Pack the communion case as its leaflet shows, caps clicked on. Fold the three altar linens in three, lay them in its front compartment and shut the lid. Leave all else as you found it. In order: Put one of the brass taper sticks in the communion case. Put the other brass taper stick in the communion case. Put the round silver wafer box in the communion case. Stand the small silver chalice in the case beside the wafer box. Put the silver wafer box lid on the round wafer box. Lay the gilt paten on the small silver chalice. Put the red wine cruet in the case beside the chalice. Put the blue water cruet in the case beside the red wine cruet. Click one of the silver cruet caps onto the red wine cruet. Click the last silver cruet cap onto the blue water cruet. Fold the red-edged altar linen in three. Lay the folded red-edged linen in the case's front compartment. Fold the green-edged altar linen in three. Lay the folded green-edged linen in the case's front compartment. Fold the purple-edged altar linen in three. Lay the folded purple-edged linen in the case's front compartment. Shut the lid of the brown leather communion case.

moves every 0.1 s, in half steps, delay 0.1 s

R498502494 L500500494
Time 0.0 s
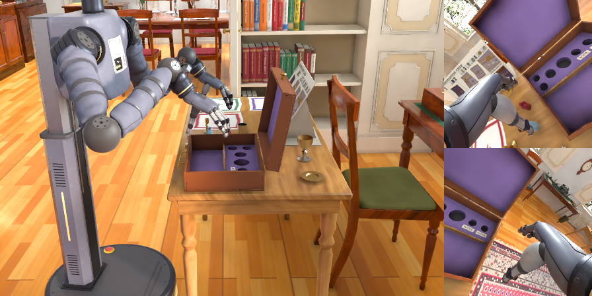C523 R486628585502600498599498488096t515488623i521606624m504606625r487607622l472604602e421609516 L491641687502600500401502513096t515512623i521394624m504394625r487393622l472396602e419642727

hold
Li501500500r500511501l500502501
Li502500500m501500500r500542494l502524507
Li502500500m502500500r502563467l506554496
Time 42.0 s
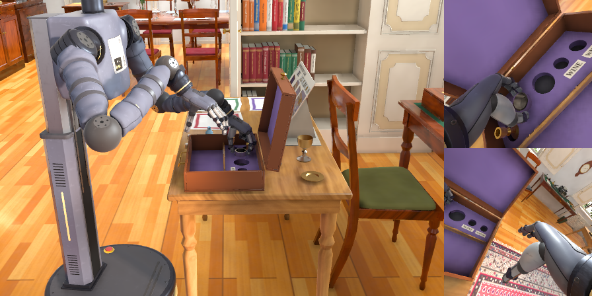C523 R485627585502600497599498488096t515488623i521606624m504606625r487607622l472604602e422609516 L516676656500600499403500526050t516487625i524420626m506424625r490459558l478459553e434644711

Lm500491500r500501503l501502503
Li499500500r500499504l501502503
hold
Lt500499500r500499503l500500502
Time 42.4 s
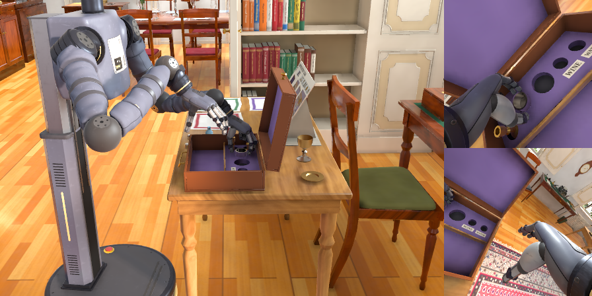C523 R486627585502600497599498488096t515488623i521606624m504606625r487607622l472604602e422609516 L516676655501600499404501526054t515487625i523419626m506418625r490459563l479462557e433644711

L502504498r500500502
Ll500500501
Lm500497500r500501501l500500501
Lm500498500r500501501
hold
R500506492 L502500498
R498506490 L500494498m500499500
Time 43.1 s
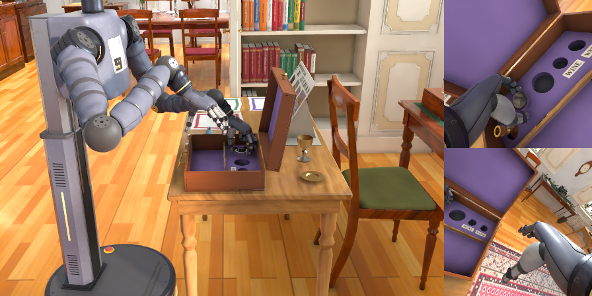C523 R485627585502600497599498488096t515488623i521606624m504606625r487607622l472604602e422609516 L516675656501600499403501526053t515487625i523419626m506418625r490460566l478461559e433644711

R494506484502498500500 L498482498
R490508476502494500500 L496470498m500501500
R484508468500494502500 L496454496m500502500
R479508460500492502500 L496440496m500502500
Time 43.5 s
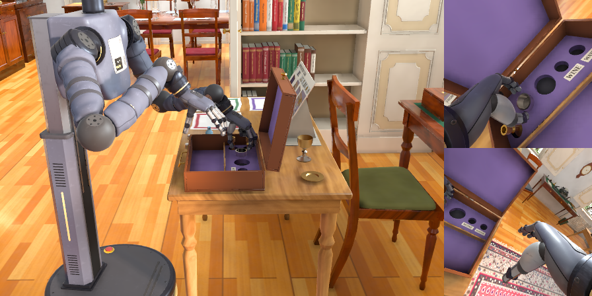C523 R483627581502600497600498491096t515488623i521606624m504606625r487607622l472604602e416606512 L515668656500600499403501526053t515487625i523419626m506418625r490460566l478461559e435643711

R477510452502490500500 L496428498
R473512448502490502500 L496420498m500501500
R471512446502490502500 L490424502502502502500
R471512444502490500500 L480440512502506502500
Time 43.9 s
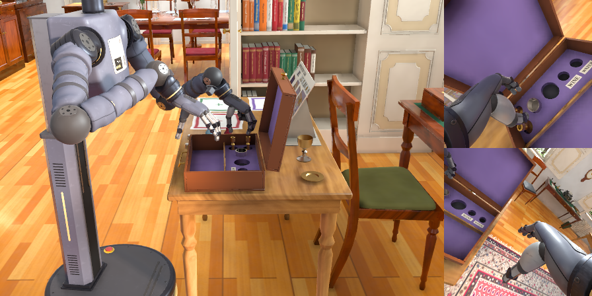C523 R478628572501600498600499499096t515488623i521606624m504606625r487607622l472604602e402596504 L514651656500600500404500527052t515487625i523419626m506419625r490460566l478461559e442640710

R469512444502490500500 L466458526500510500500
R467510448502490502500 L451476541500512500500
R467508448502488502500 L441492551500516502500
R469510448500488500500 L435500553500518502500
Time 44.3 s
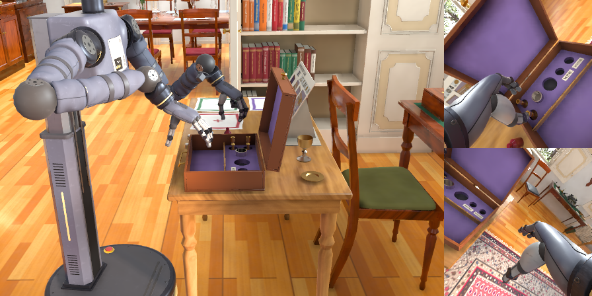C523 R471629561501600499600499507096t515488623i521606624m504606625r487607622l472604602e387575498 L504644665500600500407501536052t515487625i523419626m506420625r490460566l478461559e437639720

R469510448500488500500 L433502553500518502500
R469510450502488502500 L433504555500518502500
R471508452504488502500 L435504555502518502500
R471508452504488502500 L435504553502518502500
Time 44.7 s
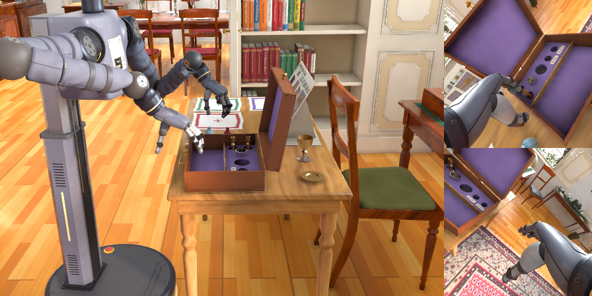C523 R465630551501600499599500516096t515488623i521606624m504606625r487607622l472604602e378553500 L489644679500600500412500548052t515487625i523419626m506420625r490460566l478461559e422635738

R471508452502488500500 L435502551500516502500
R469508452502488502500 L435502549500516502500e377440582
R469506450502488502500 L435504549500518502500e371436566
R469506448502488502500 L451506541500516502500
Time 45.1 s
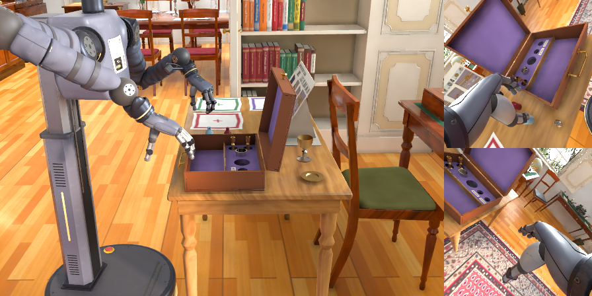C523 R459631541501600499597499524096t515488623i521606624m504606625r487607622l472604602e375538506 L474644691500600499419501559052t515487625i523419626m506420625r490460566l478461559e402625752

R477502456500492502500 L478506518500510502500
R492500474
hold
hold
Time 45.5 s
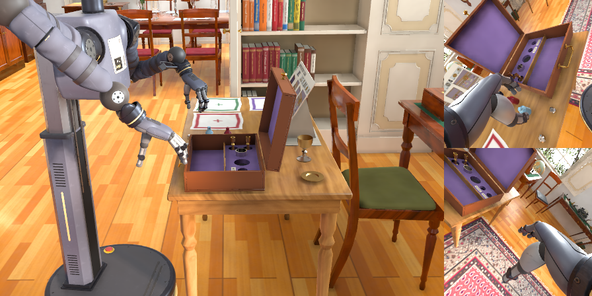C523 R456631536501600498596499527096t515488623i521606624m504606625r487607622l472604602e379530509 L472645695500600499422500562052t515487625i523419626m506420625r490460566l478461559e397622755

hold
L500502492
hold
Re486504500
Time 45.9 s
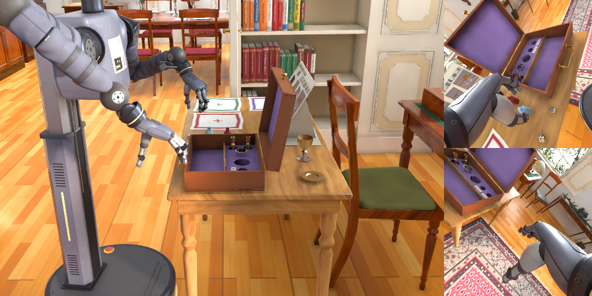C523 R456631536501600498596499527096t515488623i521606624m504606625r487607622l472604602e378530509 L471645695500600499422500562052t515487625i523419626m506420625r490460566l478461559e397622755

R500498488
R498498488
hold
hold
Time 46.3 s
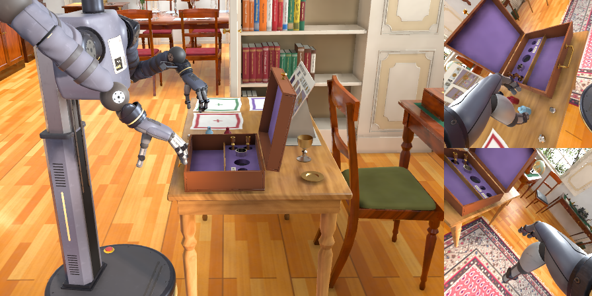C523 R456631536501600498596499527096t515488623i521606624m504606625r487607622l472604602e380528509 L471645695499600499422500562052t515487625i523419626m506420625r490460566l478461559e397622755

R500496490
R500488490e474506496 L502494490e474482504
R500474490e474492494 L502480490e474468504
R500460490e476476498 L502466492e476454504
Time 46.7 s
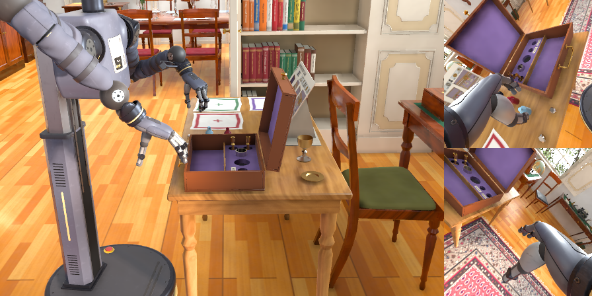C523 R456629536501600498596499527096t515488623i521606624m504606625r487607622l472604602e380526509 L471642695499600499422500562052t515487625i523419626m506420625r490460566l478461559e397619755

R498448490e484454506 L502454492e480450506
R498448490e484454506 L502454490e480450504
R498456488e478468498 L502462490e474452502
R500456486e476470498 L500462488e472452502
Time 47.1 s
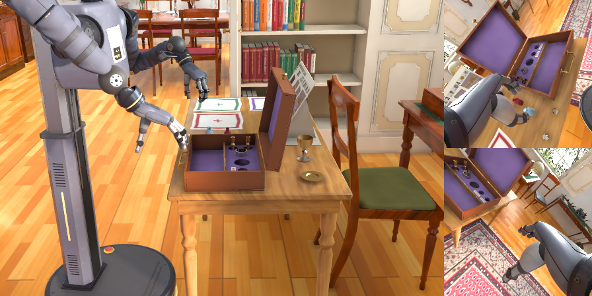C523 R456619537501600498596500527096t515488623i521606624m504606625r487607622l472604602e381515511 L472632695499600499422500562052t515487625i523419626m506420625r490460566l478461559e398610756

R500456486e474472496 L500464488e472454502
R498458486e474472496 L500464488e472454502
R498458486e474472496 L500464488e470454502
R500458486e474474496 L502466490e470454500
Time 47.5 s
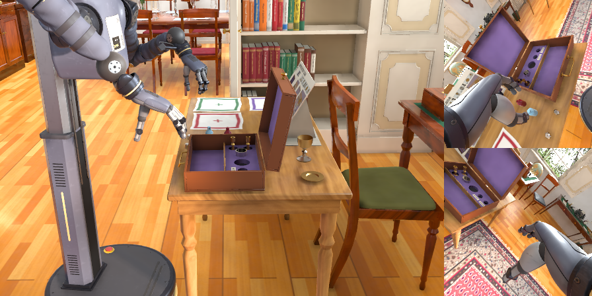C523 R456611536501600498596499527096t515488623i521606624m504606625r487607622l472604602e381506511 L472624695499600499422500562052t515487625i523419626m506420625r490460566l478461559e398602756

R500466488e468490488 L502474488e466456498
R498480488e466508484 L500488488e466468498
hold
R500496488
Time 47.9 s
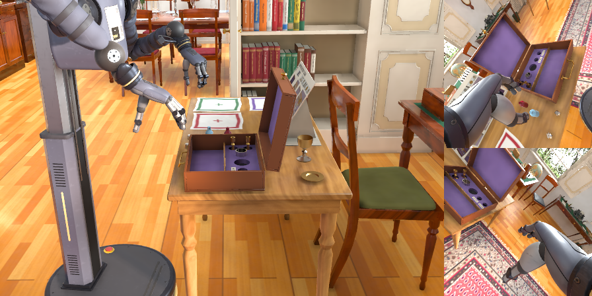C523 R456606536501600498596499527096t515488623i521606624m504606625r487607622l472604602e380503509 L471620694500600499422500562052t515487625i523419626m506420625r490460566l478461559e397597755

L504504494500500502500
hold
L504502492
B500500497
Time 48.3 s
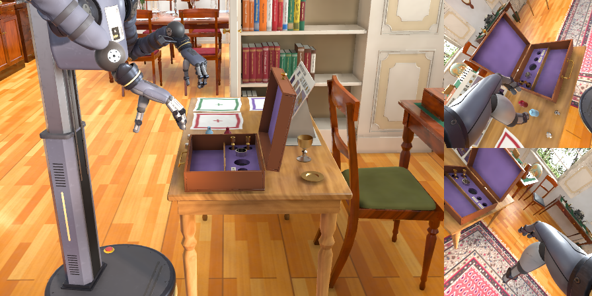C523 R456606536501600498596499527096t515488623i521606624m504606625r487607622l472604602e380502510 L471620695499600499422500562052t515487625i523419626m506420625r490460566l478461559e397597755

B500500492
B500500484
B500500476
B500500469
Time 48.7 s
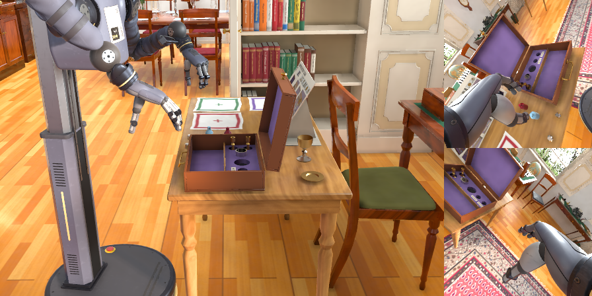C523 R452606533501600498597499522096t515488623i521606624m504606625r487607622l472604602e375502510 L474620691499600499425500566052t515487625i523419626m506420625r490460566l478461559e402597754

L502504488 B500500463
B500500457
R496496488 B500500452
R496496488 L500502490 B500500446
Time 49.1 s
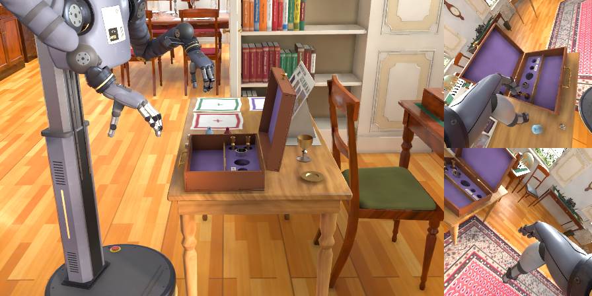C523 R437606525501600498599499511096t515488623i521606624m504606625r487607622l472604602e359502512 L479619679499600499433500574052t515487625i523419626m506420625r490460566l478461559e416597751

R502500490 B500500436
L512510494 B500500432
Re466508510 L518510496500500500500 B501500431
L512508500 B501500428
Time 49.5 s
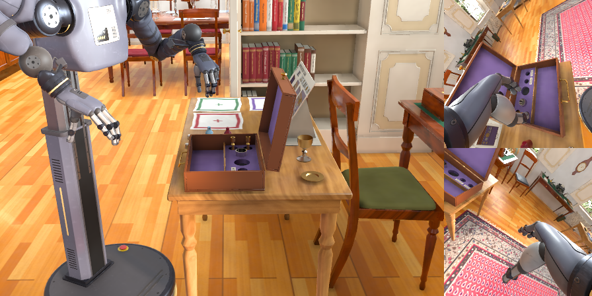C523 R413607514500600499600500490096t515488623i521606624m504606625r487607622l472604602e332506517 L485619656499600500450500586052t515487625i523419626m506420625r490460566l478461559e438597741

L500502504 B500500425
L492500508500498500500 B499500422
R492496510 L492500512 B499500419
R502500516 L500502514 B500500418
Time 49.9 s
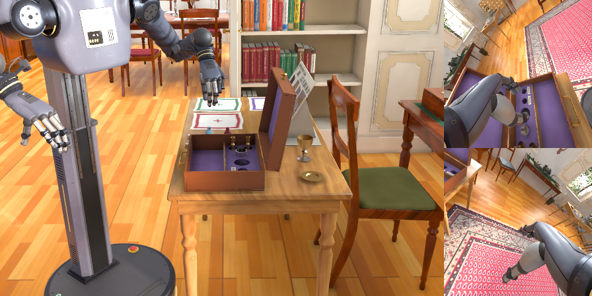C523 R382606509500600500595500467096t515488623i521606624m504606625r487607622l472604602e302506534 L486619631499600500471500596052t515487625i523419626m506420625r490460566l478461559e457596727

R510504512500498500500 B500500417
B500500417
B500500417
B500500418
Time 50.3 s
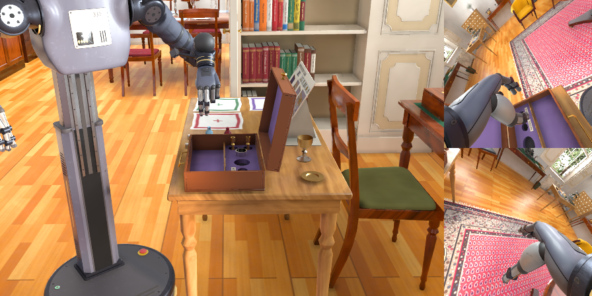C523 R349605517501600499584499445096t515488623i521606624m504606625r487607622l472604602e278508555 L480619608500600500496500600052t515487625i523419626m506420625r490460566l478461559e479596703

B500500419
B501500422
L506506494500500500500 B501500425
L496500500 B500501428
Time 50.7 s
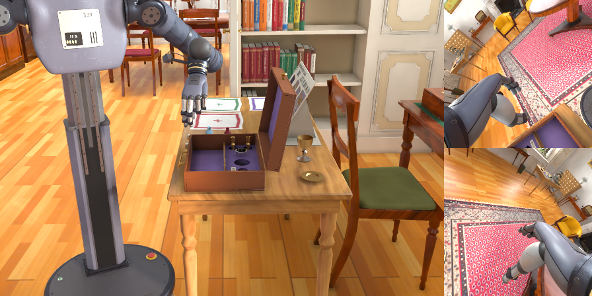C523 R323606525500600500568500427096t515488623i521606624m504606625r487607622l472604602e261509581 L471620582499600501520499598052t515487625i523419626m506420625r490460566l478461559e492596676

B499501431
R498502496 B501500433
R504502490 B502500438
B501500446
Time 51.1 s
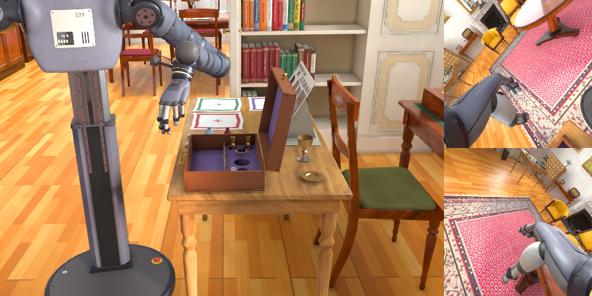C523 R300606540500600499552499415096t515488623i521606624m504606625r487607622l472604602e252509605 L458619566500600500539500592052t515487625i523419626m506420625r490460566l478461559e497596653

B500500453
B499500459
R498502498 B499500465
B499500472
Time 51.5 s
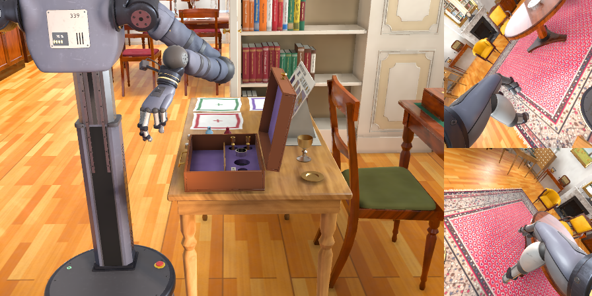C523 R288606551500600499541499409096t515488623i521606624m504606625r487607622l472604602e249509623 L447619557500600500551500586052t515487625i523419626m506420625r490460566l478461559e498596638

B500500479
R502502490 B500500486
L500504496 B500500493
R500502494 B503500499
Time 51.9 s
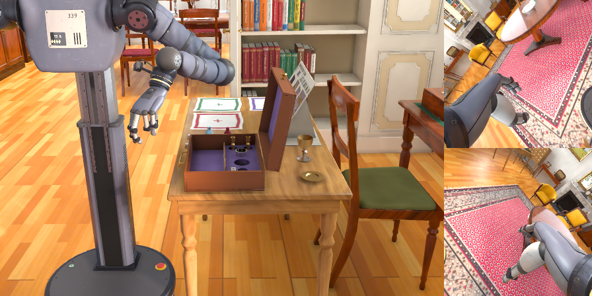C523 R284606555500600499536499407096t515488623i521606624m504606625r487607622l472604602e248510629 L444619553500600500555500584052t515487625i523419626m506420625r490460566l478461559e498596633

B510500501
L498504492 B520500500
B530500499
B539500499
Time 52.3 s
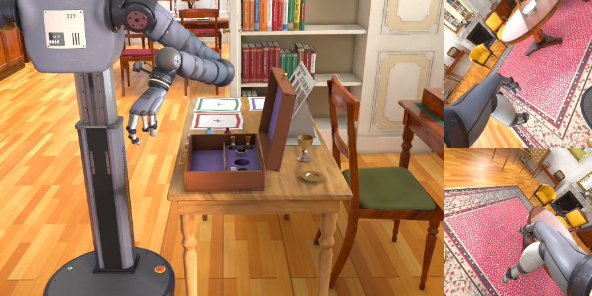C523 R284606547500600499536499407096t515488623i521606624m504606625r487607622l472604602e248510621 L444619546500600500555500584052t515487625i523419626m506420625r490460566l478461559e498596625

L498506488 B546500499
B553500499
B559500499
B563500499
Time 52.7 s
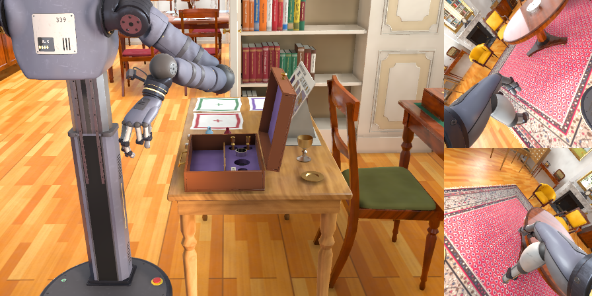C523 R283606524500600499537499407096t515488623i521606624m504606625r487607622l472604602e247510598 L442619523500600500554500584052t515487625i523419626m506420625r490460566l478461559e497596603

B568500498
B569500500
R506496520 B567500500
B564500500
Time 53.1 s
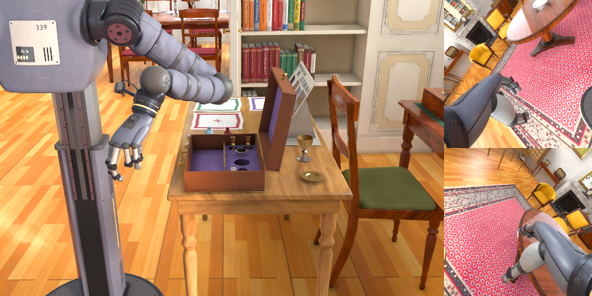C523 R282606493500600500536500407096t515488623i521606624m504606625r487607622l472604602e247507571 L441620492500600500555500584052t515487625i523419626m506420625r490460566l478461559e495595577

B561500500
B557500500
B552500500
B544500500
